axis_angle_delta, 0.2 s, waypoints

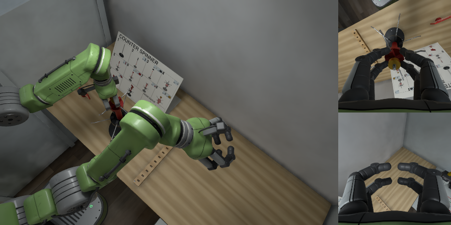R 548 -567 1400, 47 -67 -58, -82 -57 0, 11, tips 19 -14 130, 18 14 130, -18 14 131, -18 -14 131. L 560 -130 1154, 0 0 -100, 51 86 0, 20, tips 18 18 147, 18 -18 146, -18 -21 148, -18 21 148. Base. Camera 306 -495 1938, 40 17 -90, 54 -84 8

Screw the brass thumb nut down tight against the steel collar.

right position: 0.0 0.0 0.0; rotation: 0.38 -0.02 -0.93 0.5; thumb: 0.0 0.0 0.0; index: 0.0 0.0 0.0; middle: 0.0 0.0 -0.1; ring: 0.0 0.0 -0.1
left position: 0.3 0.4 -0.1; rotation: 0.00 0.01 -1.00 16.4; gripper: 2.0; thumb: 0.0 0.0 0.0; index: 0.0 0.0 0.0; middle: 0.0 1.0 -0.4; ring: 0.0 -0.8 -0.3
base: -0.1 0.0 0.0
